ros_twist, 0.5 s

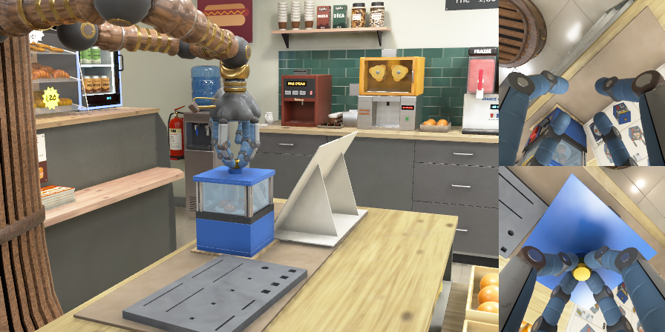R 646 -51 246, 0 0 -100, 37 93 0, 19, tips 0 -20 177, 20 -2 178, 1 19 178, -19 0 178. L 585 254 259, 0 0 -100, 28 96 0, 56, tips 0 38 179, 38 0 179, 0 -38 179, -38 0 179. Base. Camera 890 -1460 493, -14 97 -18, 99 14 -1

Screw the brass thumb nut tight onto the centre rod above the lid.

right_twist: {linear: {x: 0.001, y: 0.000, z: -0.001}, angular: {x: 0.00, y: -0.01, z: -1.80}}
right_gripper: {position: 0.004}
right_thumb: {thumb_x: 0.000, thumb_y: 0.000, thumb_z: 0.000}
right_index: {index_x: 0.000, index_y: 0.002, index_z: -0.002}
right_middle: {middle_x: 0.000, middle_y: 0.000, middle_z: 0.000}
right_ring: {ring_x: 0.000, ring_y: 0.000, ring_z: 0.000}
left_twist: {linear: {x: 0.000, y: 0.000, z: 0.000}, angular: {x: 0.00, y: 0.00, z: 0.00}}
left_gripper: {position: 0.056}
left_thumb: {thumb_x: 0.000, thumb_y: 0.000, thumb_z: 0.000}
left_index: {index_x: 0.000, index_y: 0.000, index_z: 0.000}
left_middle: {middle_x: 0.000, middle_y: 0.000, middle_z: 0.000}
left_ring: {ring_x: 0.000, ring_y: 0.000, ring_z: 0.000}
cmd_vel: {linear: {x: 0.000, y: 0.000}, angular: {z: 0.000}}
